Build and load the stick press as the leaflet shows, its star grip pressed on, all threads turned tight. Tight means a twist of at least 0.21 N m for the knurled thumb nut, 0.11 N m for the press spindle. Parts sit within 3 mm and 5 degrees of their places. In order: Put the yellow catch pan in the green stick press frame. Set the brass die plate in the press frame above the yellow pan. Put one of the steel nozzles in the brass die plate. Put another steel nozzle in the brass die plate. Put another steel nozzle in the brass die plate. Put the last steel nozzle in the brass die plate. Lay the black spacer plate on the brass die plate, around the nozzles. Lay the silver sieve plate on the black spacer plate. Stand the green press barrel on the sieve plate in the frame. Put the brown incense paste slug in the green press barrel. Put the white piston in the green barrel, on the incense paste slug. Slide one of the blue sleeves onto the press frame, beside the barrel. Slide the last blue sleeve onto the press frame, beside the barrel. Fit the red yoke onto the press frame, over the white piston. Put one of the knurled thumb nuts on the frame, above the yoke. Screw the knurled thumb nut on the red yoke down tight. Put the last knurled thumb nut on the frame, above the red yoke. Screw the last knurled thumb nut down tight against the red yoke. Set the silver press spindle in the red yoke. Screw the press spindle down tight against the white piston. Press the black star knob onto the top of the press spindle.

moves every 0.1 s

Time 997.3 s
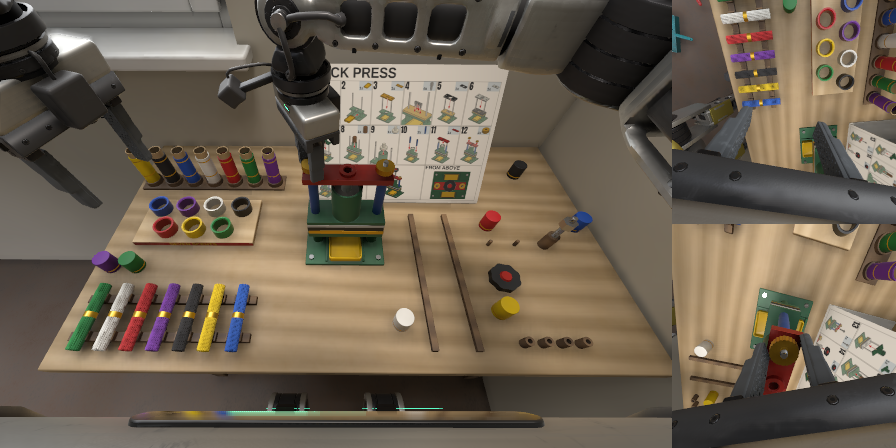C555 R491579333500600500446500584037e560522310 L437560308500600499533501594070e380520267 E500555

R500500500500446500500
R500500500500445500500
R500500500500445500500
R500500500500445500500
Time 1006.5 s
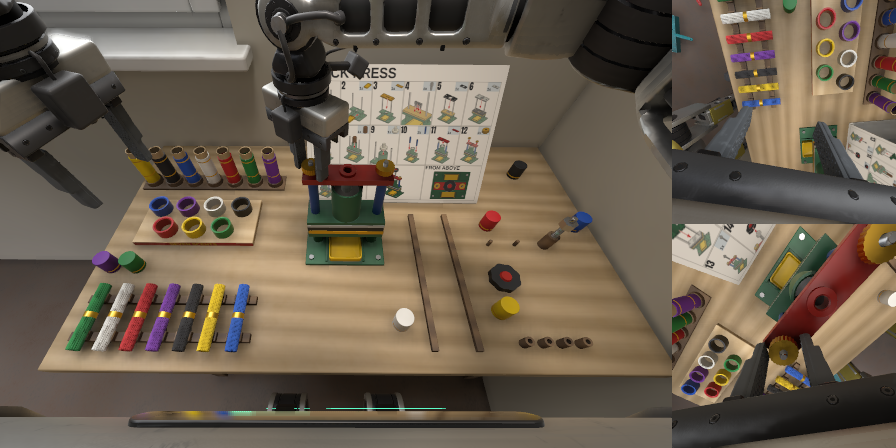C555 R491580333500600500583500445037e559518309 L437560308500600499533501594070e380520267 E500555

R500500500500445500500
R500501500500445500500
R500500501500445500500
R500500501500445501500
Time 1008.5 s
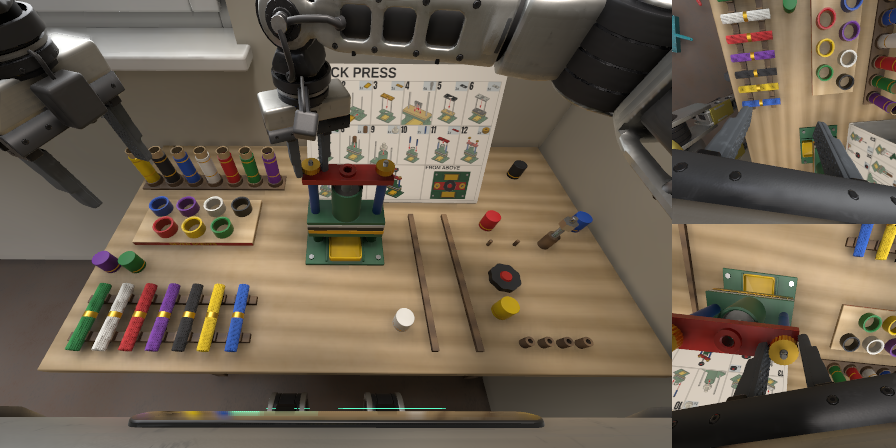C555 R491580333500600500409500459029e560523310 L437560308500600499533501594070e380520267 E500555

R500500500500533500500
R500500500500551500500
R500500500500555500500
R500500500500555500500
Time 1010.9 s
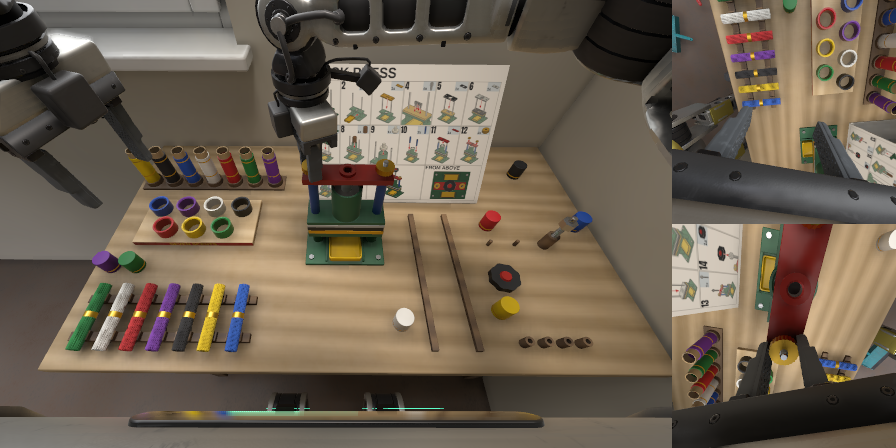C555 R491580333500600500532500405029e559516309 L437560308500600499533501594070e380520268 E500555

hold
hold
hold
R500500500500477500510
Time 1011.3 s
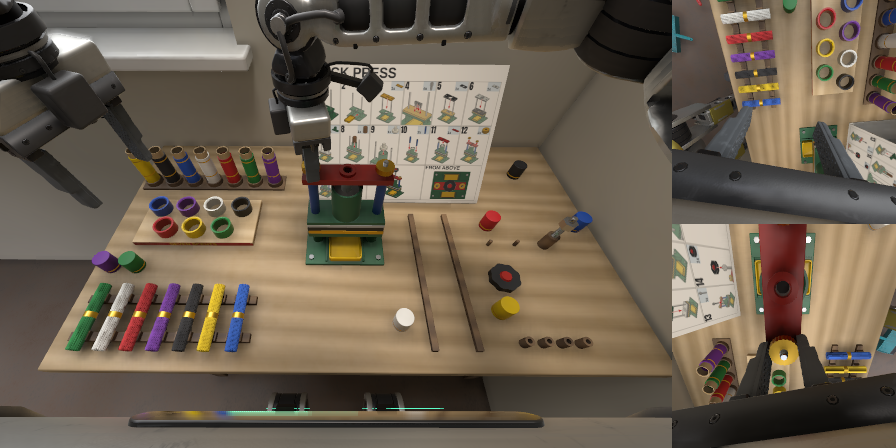C555 R491580333500600500522500403029e559516309 L437560308500600499533501594070e380520267 E500555

R500500500500453500508
R500500500500446500500
R500500500500446500500
R500500501500445500500
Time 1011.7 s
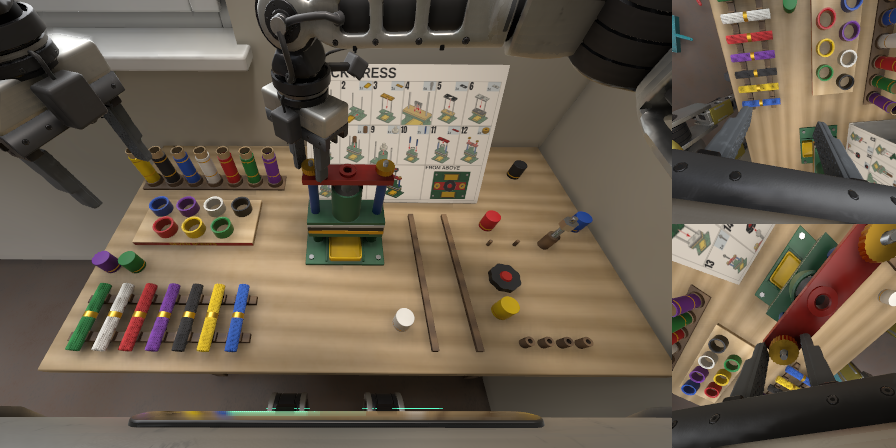C555 R491580333500600500583500445037e559518309 L437560308500600499533501594070e380520267 E500555

R500500500500445500500
R500500500500445500500
R500500500500445500500
R500500500500445500500
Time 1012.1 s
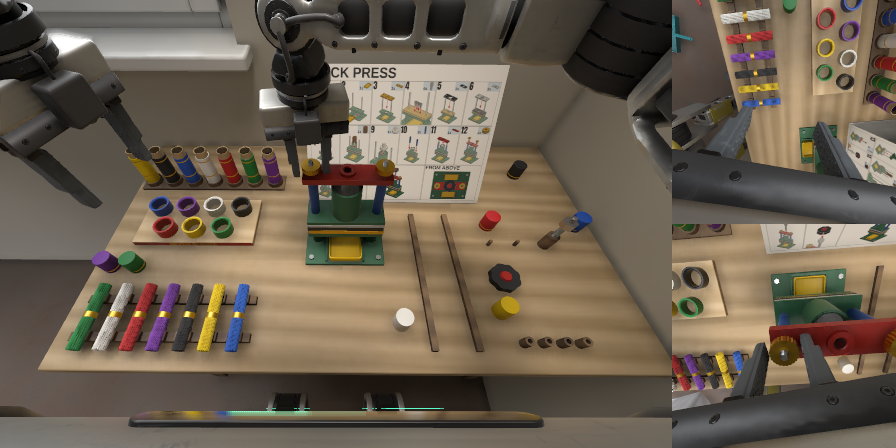C555 R491580333500600500597500525037e559520309 L437560308500600499533500594070e380520267 E500555

R500500500500445501500
R500500500500445501500
R500500500500445500500
R500500500500446500500
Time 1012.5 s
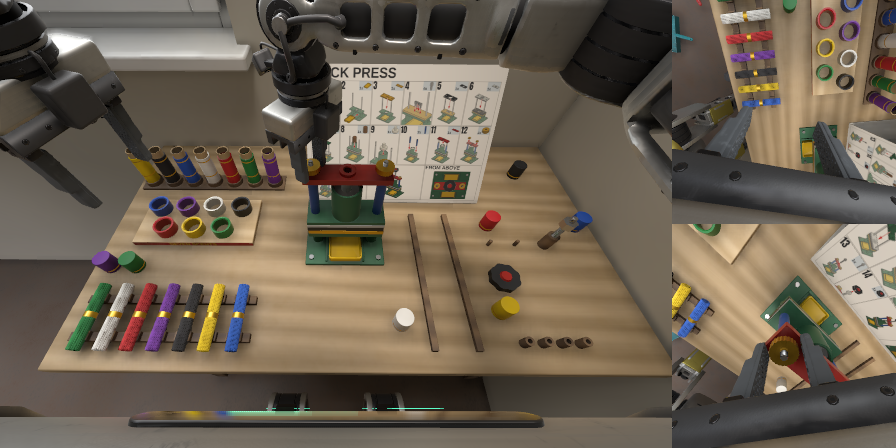C555 R491580333500600500546500589037e559521310 L437560308500600499533501594070e380520267 E500555

R500500500500446500500
R500500500501445500500
R500500500500445500500
R500500500500445500500
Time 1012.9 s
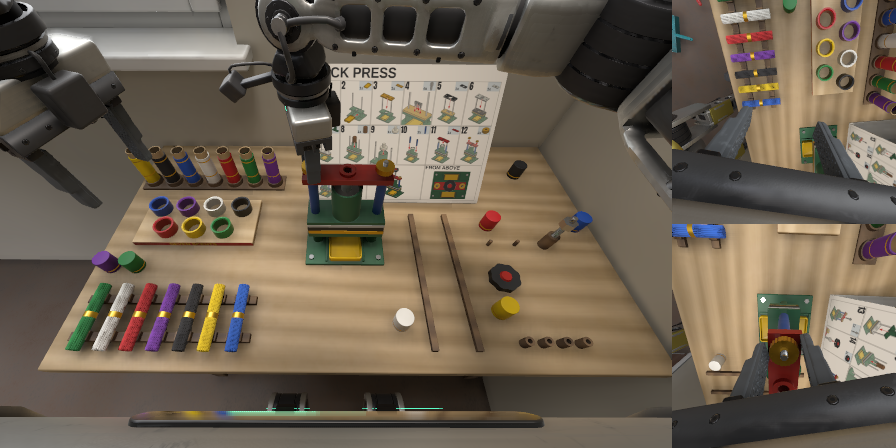C555 R491580333500600500465500594037e560522310 L437560308500600499533501594070e380520267 E500555

R500501500500445500500
R500500500500445500500
R500500500500445500500
R500500500500446500500
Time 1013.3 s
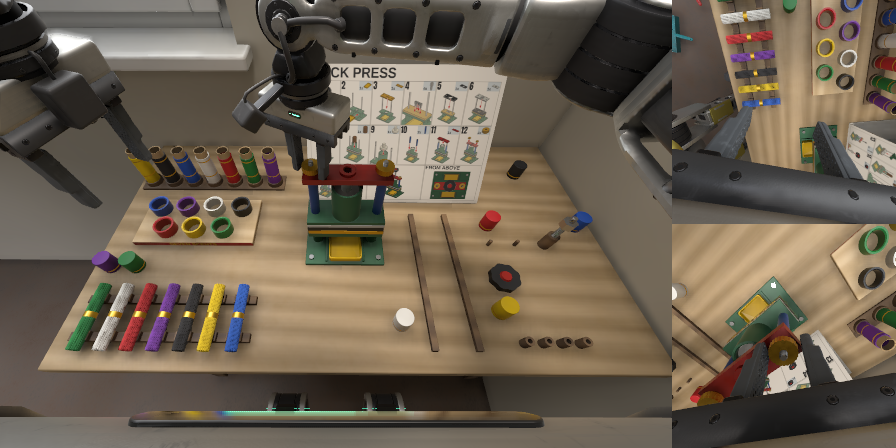C555 R491580333500600500407500536037e560523310 L437560308500600499533501594070e380520267 E500555

R500500500500446500500
R500500500500445500500
R500500500500452500481
R500500500500490500500
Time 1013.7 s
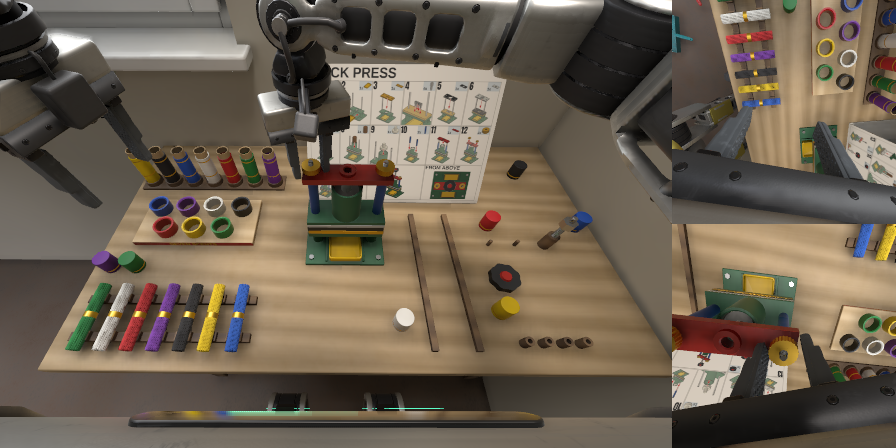C555 R491580333500600500409500459036e560524310 L437560308500600499533501594070e380520267 E500555

R500500500500531500500
R500500500500548500500e499495500
R500500500500551500500
R500500500500552500500
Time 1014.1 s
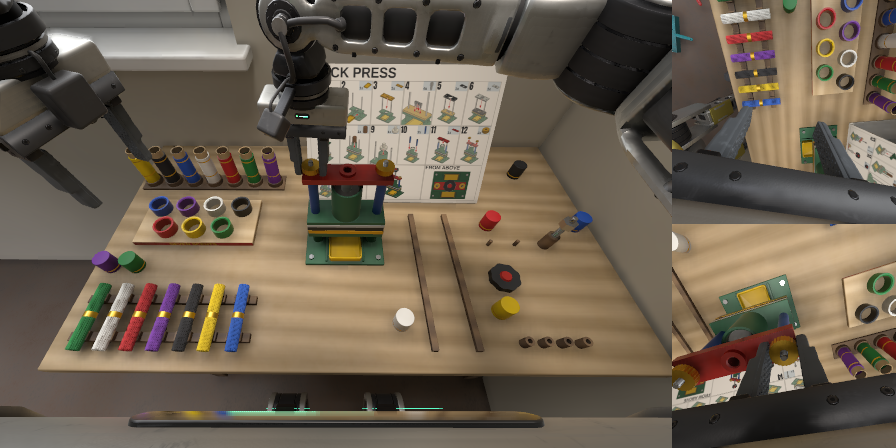C555 R491580333500600500402500517029e560523310 L437560308500600499533501594070e380520267 E500555

R500500500500552500500
R500500500500552500500
R500500500500552500500
R500500500500551500500
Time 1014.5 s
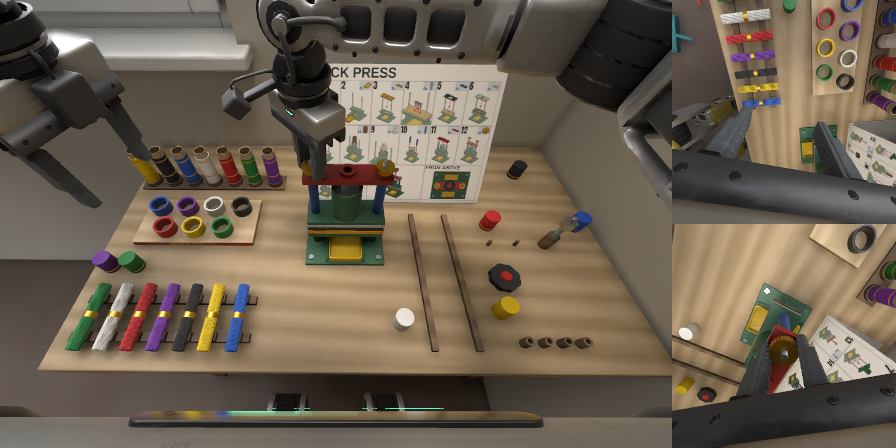C555 R491580333500600500444500583029e560522310 L437560308500600499533501594070e380520267 E500555

R500500500500551500500
R500500500500552500500
R500500500500552500500
R500500500500552500500
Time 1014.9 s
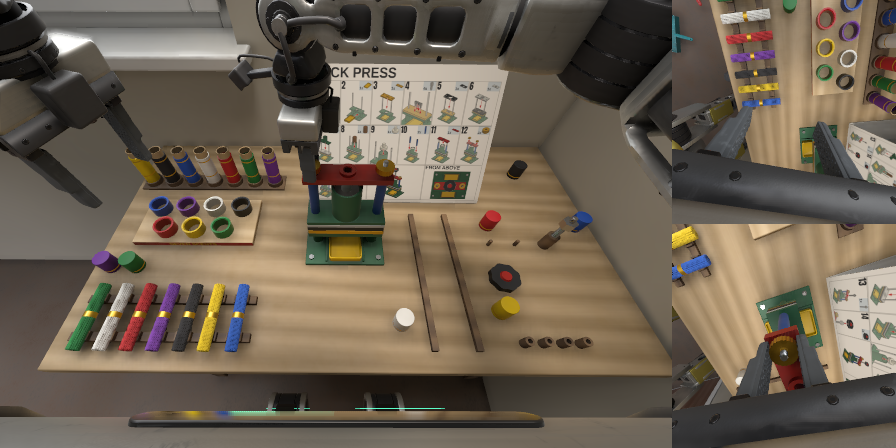C555 R491580333500600500519500598029e560522310 L437560308500600499533501594070e380520267 E500555

R500500500500551500500
R500500500500551500500
R500500500500552500500e501494499
R500500500500552500500
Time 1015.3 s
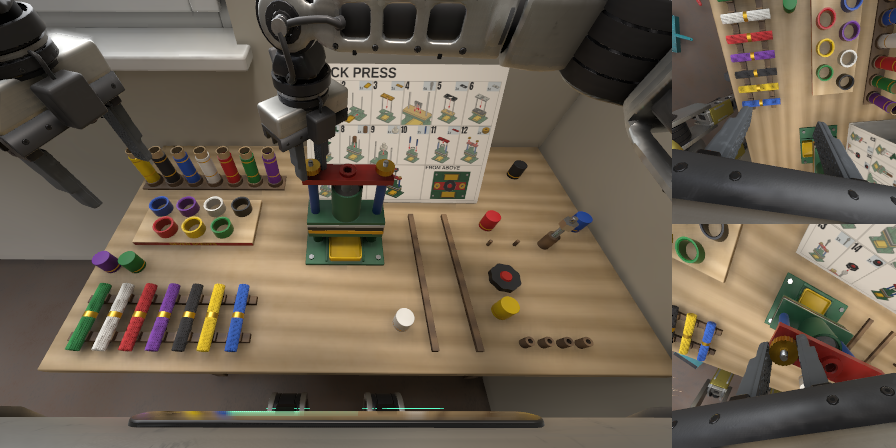C555 R491580333500600500583500556029e559520309 L437560308500600499533501594070e380520267 E500555

R500500500500552500500
R500500500500552500500
R500500500500552500500
R500500500500552500500
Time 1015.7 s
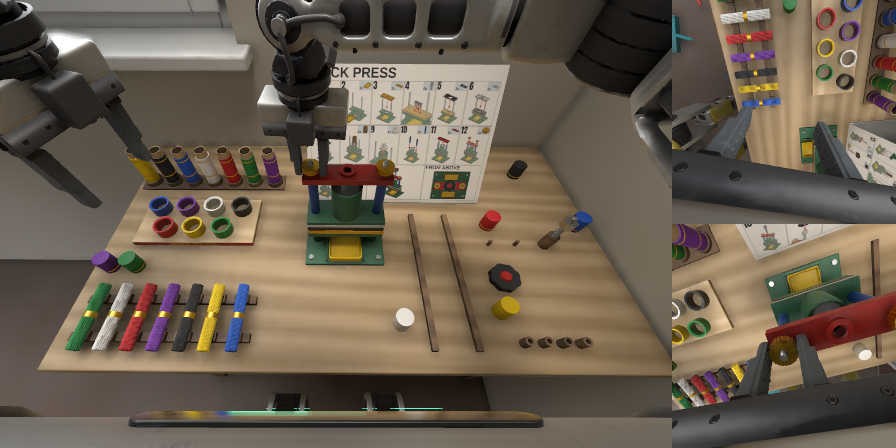C555 R491580333500600500598500482029e559519309 L437560308500600499533501594070e380520267 E500555

R500500500500550500500
R500500500500538500500
R500500500500525500500
R500500500500495500500
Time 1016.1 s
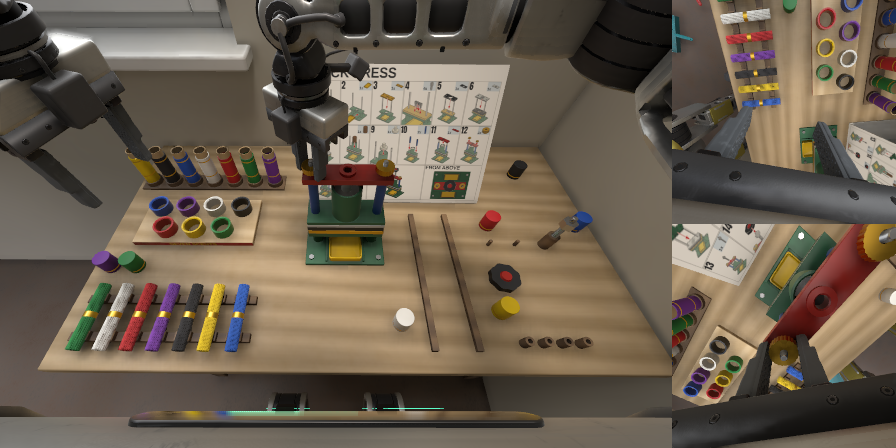C555 R491580333500600500574500432029e559518309 L437560308500600499533501594070e380520267 E500555

hold
hold
hold
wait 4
R500500500500519500500
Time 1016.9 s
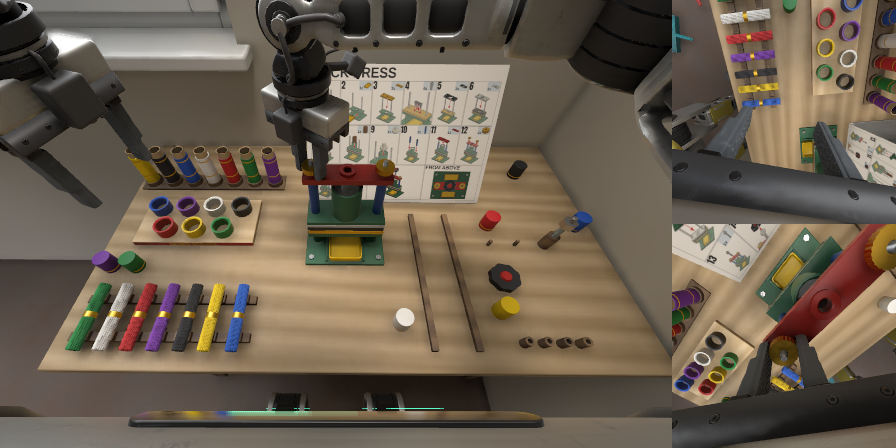C555 R491580333500600500581500441028e559518309 L437560308500600499533501594070e380520267 E500555

R500500500500538500500
R500500500500546500490
R500500500500544500490
R501500500500528500490
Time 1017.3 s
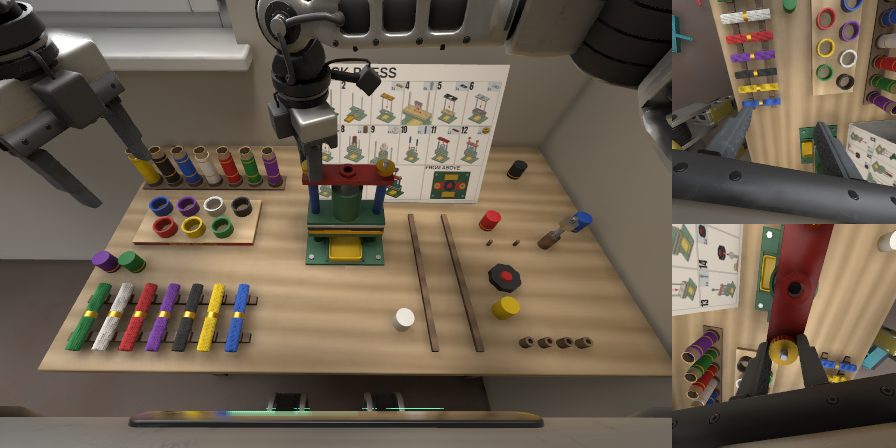C555 R491580333500600500534500406030e559517309 L437560308500600499533501594070e380520267 E500555

hold
R501500500500503500500
hold
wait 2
R501500500500501500512
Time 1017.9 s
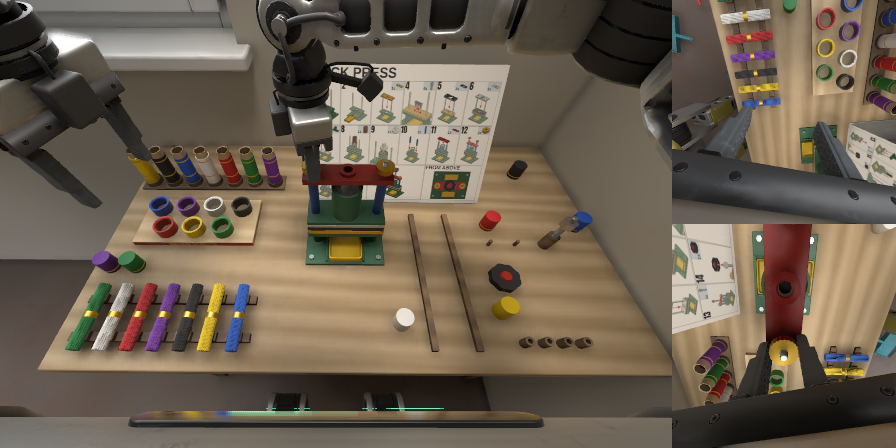C555 R491580333500600500526500403029e559517309 L437560308500600499533501594070e380520267 E500555

hold
hold
hold
R500495500
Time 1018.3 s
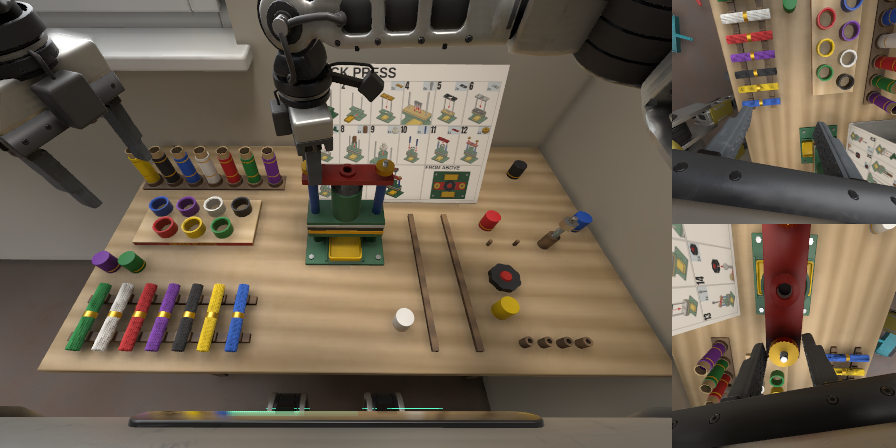C555 R492580333500600500525500403041e559517309 L437560308500600499533501594070e380520267 E500555

R501485500
R509479500500499500500
R522479499
R535482499500498500500
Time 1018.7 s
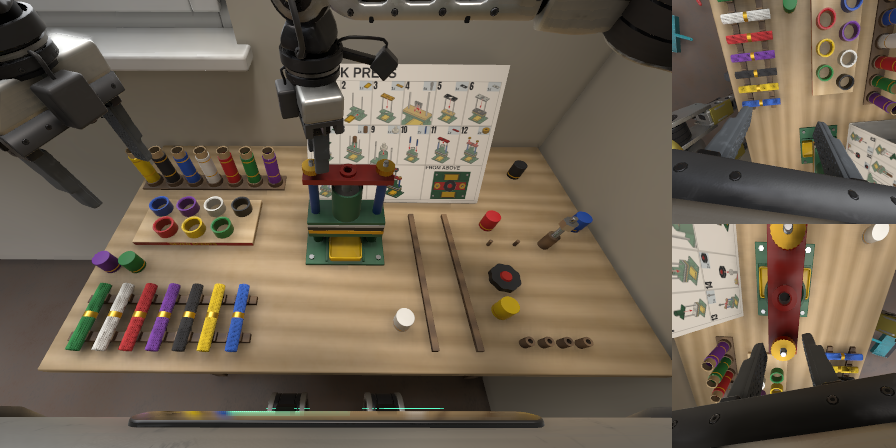C555 R496573333500600500526500403041e564513308 L437560308500600499533500594070e380520267 E500555

R545488500500498500500
R550494499500497500500
R552499499499497500500
R552502499499497499500
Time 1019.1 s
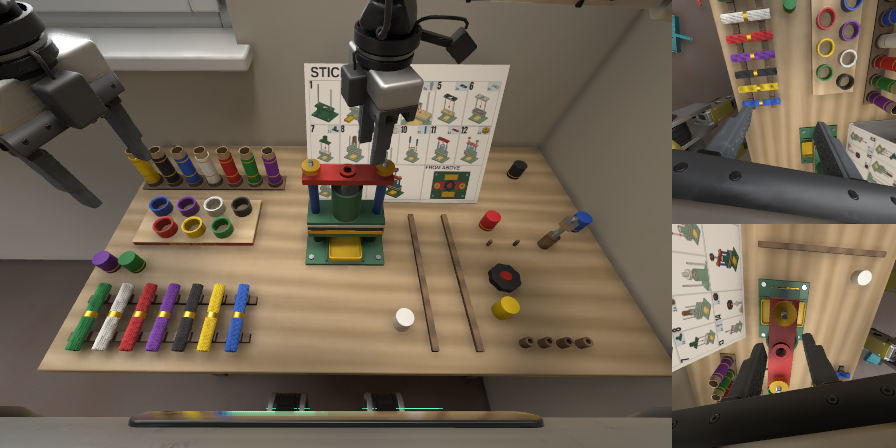C555 R518569332499600500530500405041e584511303 L437560308500600499533500594070e380520267 E500555

R552504499500497499500
R552506499500497500500
R551507499500497500500
R551509499500497500500e533504475
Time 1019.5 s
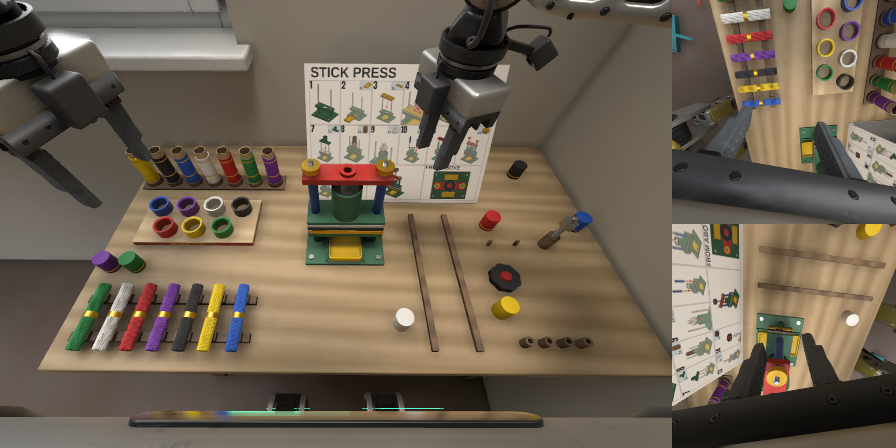C555 R541572332499600500534500406041e602514294 L437560308500600499533501594070e380520267 E500555

R551510499500497499500
R551510499500497499500
R551511499499496500500
R550512500500496500500
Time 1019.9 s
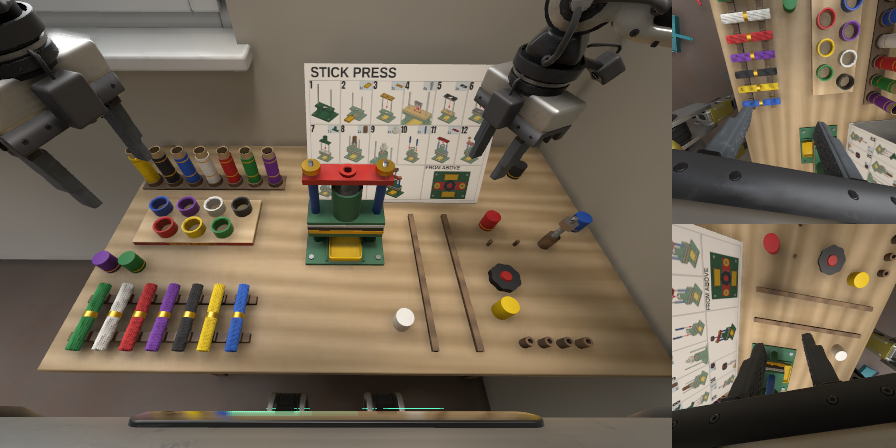C555 R564576332499600500539500408041e615518281 L437560308500600499533501594070e380520267 E500555

R550513500500497499500
R550515499500497499500
R549515499500497500500
R549516499500497500500
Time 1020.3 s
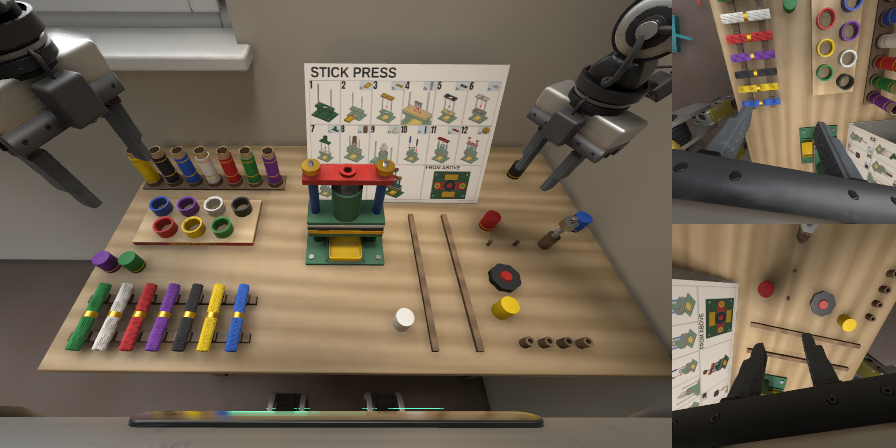C555 R586583331500600500544500410041e623522270 L437560308500600499533500594070e380520267 E500555

R549518499500497500500
R548520499500497499500
R547521499500497499500e505504487
R543522499e504504491
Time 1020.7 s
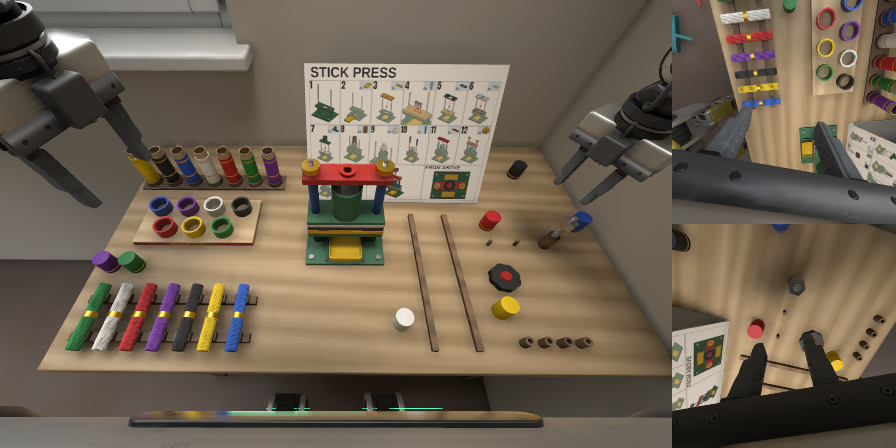C555 R607591331500600499548500412041e627525263 L437560308500600499533500594070e380520267 E500555

R536523500501498500500e501504496
R525523500
R513519500
R505513500
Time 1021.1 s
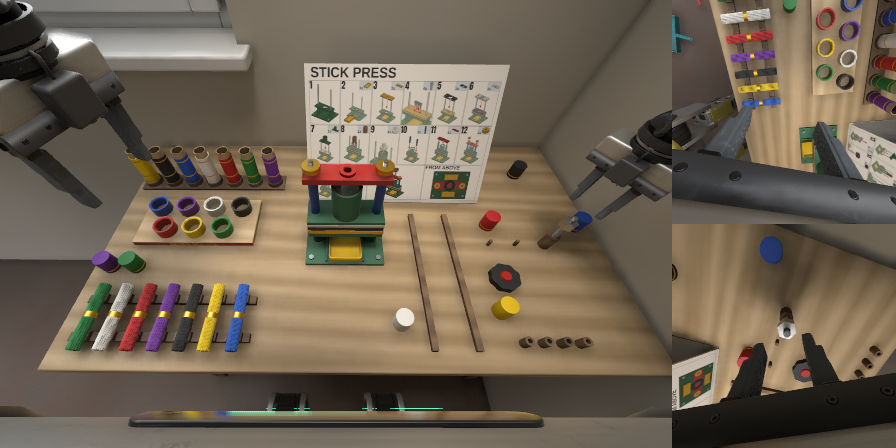C555 R619601331500600500550500413041e627527262 L437560308500600499533501594070e380520267 E500555

hold
hold
hold
hold
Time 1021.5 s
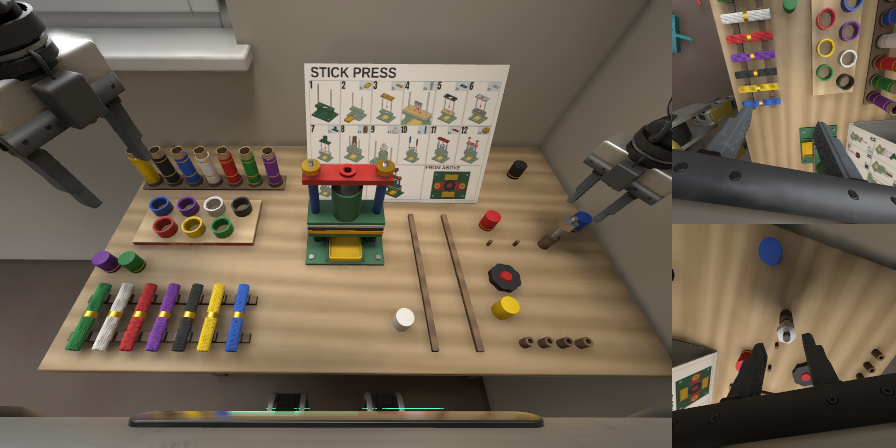C555 R619602331500600500550500413041e627528262 L437560308500600499533501594070e380520267 E500555

R499507498
R498514497
R499522498499500500500
R499527499
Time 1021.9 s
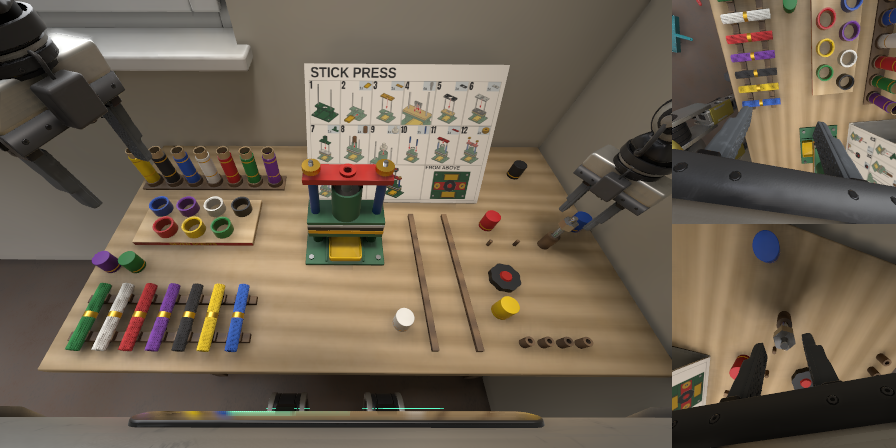C555 R619610330500600500549500413041e627529263 L437560308500600499533500594070e380520267 E500555

R499525500
R500518500
R500509500
R500503500
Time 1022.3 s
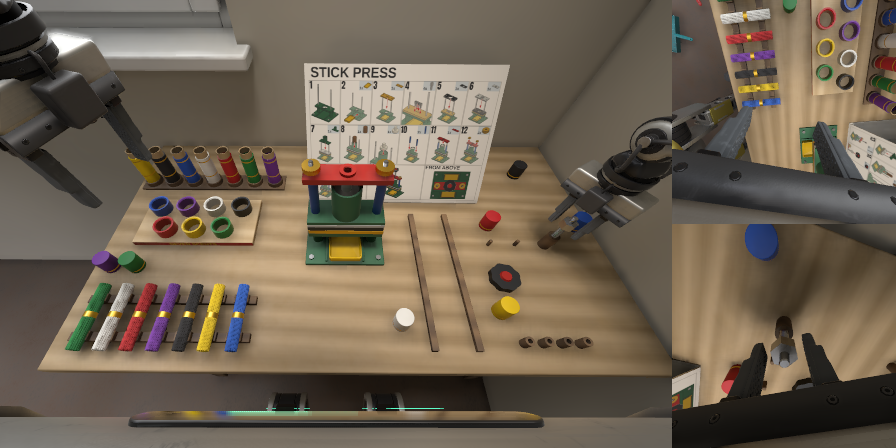C555 R619616330500600499550499413041e626531265 L437560308500600499533501594070e380520267 E500555

hold
R500500500
R500500500500500500475
hold
hold
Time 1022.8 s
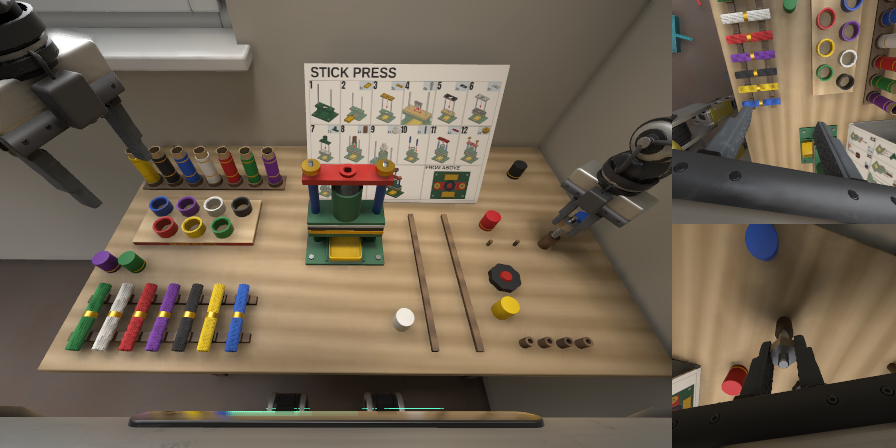C555 R619616330500600499550500413024e626531265 L437560308500600499533501594070e380520267 E500555

hold
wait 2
R500489500
R500477500
R498466500500499500500
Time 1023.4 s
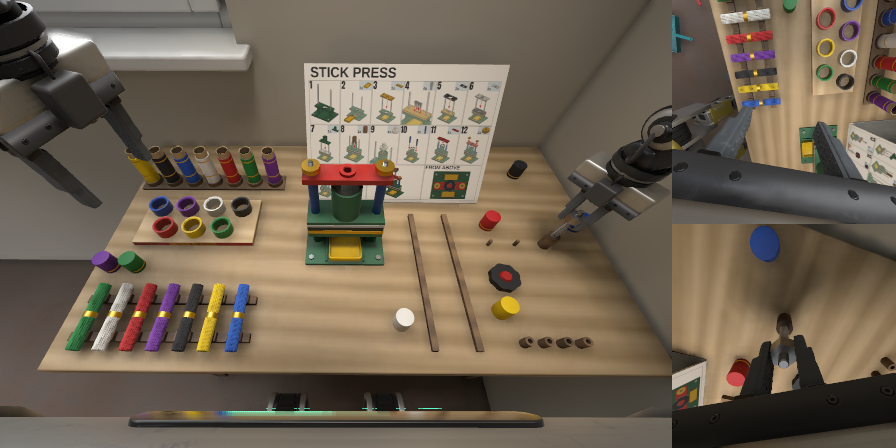C555 R619610330500600499550499413024e626530264 L437560308500600499533501594070e380520267 E500555

R494460500500497500500
R482459501500494500500
R471461501500492500500
R463464501500490500500
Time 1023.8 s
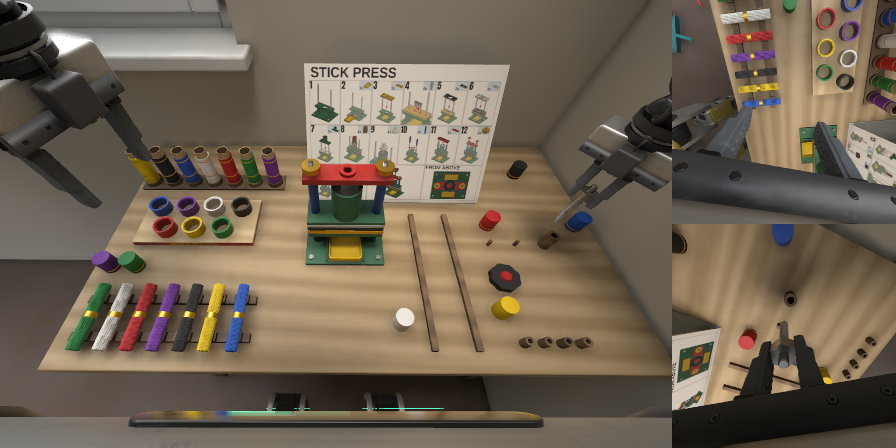C555 R609592330500600500558500419024e627526261 L437560308500600499533501594070e380520267 E500555

R459467501500489500500e496490509
R457470501500488500500e494487513
R455471501499487501500
R454473501499487501500
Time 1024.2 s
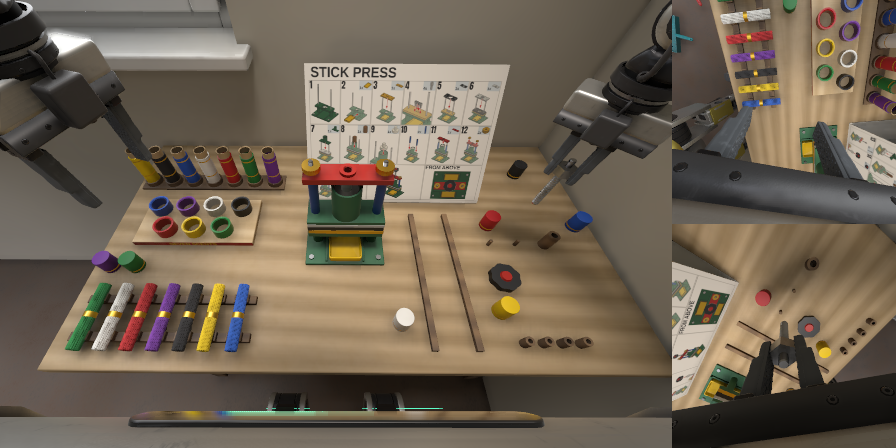C555 R590579331500600500573500431024e625521266 L437559308500600499533501594070e380520267 E500555

R453474502500487500500
R453475502500487500500
R453476501500486500500
R452477501500486501500
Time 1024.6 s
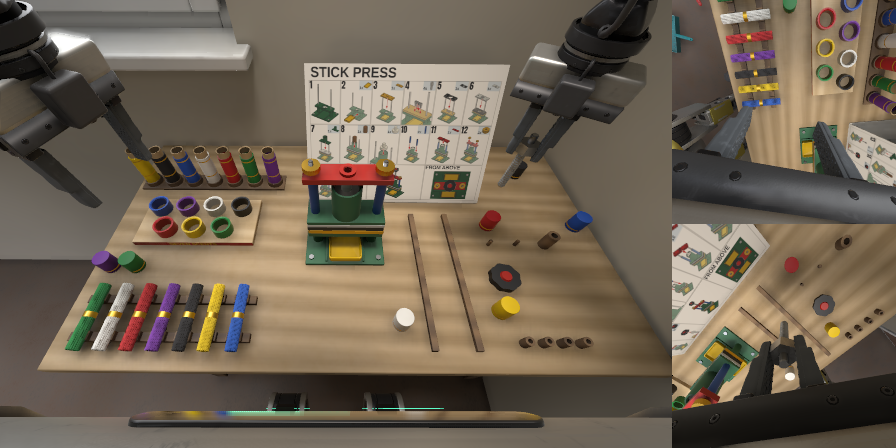C555 R569568331501600500585499448024e618517277 L437559308500600499533501594070e380520267 E500555

R452478502500486501500
R451479502500486500500e474484526
R450480501500487500500e470483526
R450482501500487500500e468486525
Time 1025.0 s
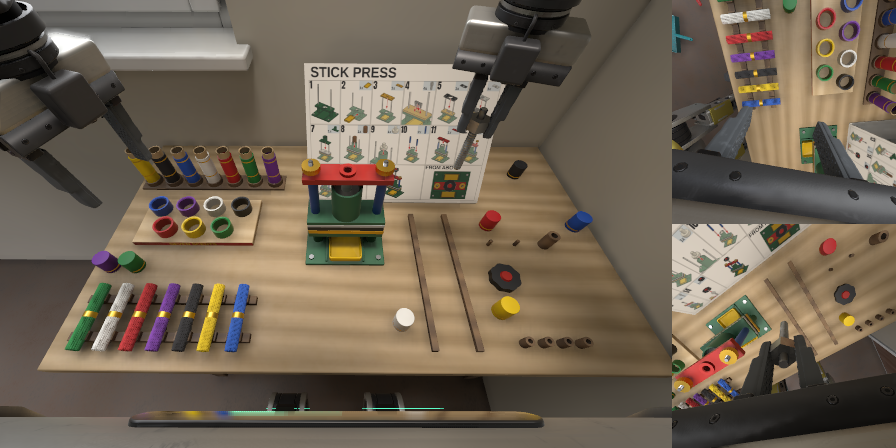C555 R547559332501600500594499467024e607510288 L437559308500600499533501594070e380520267 E500555

R450483502500487501500e466489524
R449485502500487501500e463488522
R449488501500488500500
R449491502501489500500
